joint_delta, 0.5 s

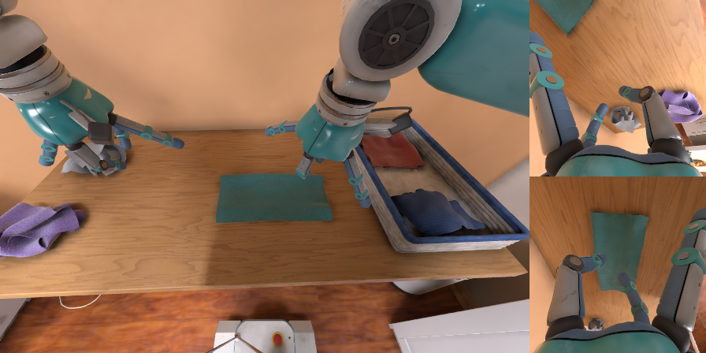R joints 45 27 -61 111 41 -96 -60, 384 -79 122, 21 6 -98, -72 68 -11, 26, tips 0 -30 123, 98 0 106, 0 9 123, -98 0 107. L joints 97 54 -125 123 -118 44 -72, 385 236 145, 19 0 -98, -97 -17 -19, 28, tips 0 12 123, 98 0 107, 0 -29 123, -99 0 106. Torso joints 632. Base. Head 0 48. Camera 155 0 355, 67 0 -74, 0 -100 0

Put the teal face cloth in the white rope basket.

R501431543423506445637501t500500500i501500499m500500500r499500499 L491547512437643490352499i500500500m500500500r500500500 B500500500 E500500
